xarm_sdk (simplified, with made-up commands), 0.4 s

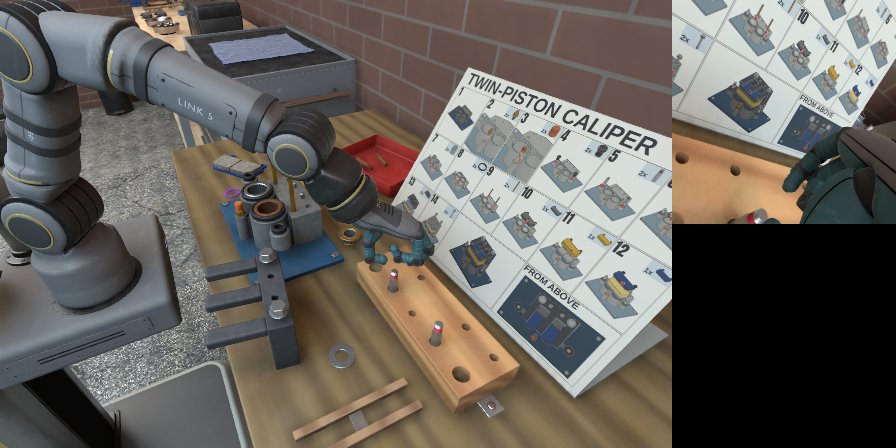R 482 -315 88, 4 -3 -100, 81 -59 5, 14, tips 14 21 91, 14 58 91, 5 37 62. Base. Camera 252 -620 457, 33 72 -62, 90 -44 -3
arm.set_servo_cartesian([482.4, -314.5, 88.3, 176.9, 0.1, 53.8])
arm.set_gripper_position(145)
arm.move_thumb(13.6, 20.8, 90.9)
arm.move_index(14.3, 57.9, 91.2)
arm.move_middle(5.2, 36.5, 62.4)
base.move(0.0, 0.0, 0.0)

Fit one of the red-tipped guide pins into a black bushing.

arm.set_servo_cartesian([481.7, -315.1, 56.2, 176.8, 0.1, 53.8])
arm.set_gripper_position(149)
arm.move_thumb(13.6, 20.7, 91.0)
arm.move_index(14.1, 58.2, 91.2)
arm.move_middle(5.0, 36.2, 62.3)
base.move(-0.1, 0.1, 0.0)
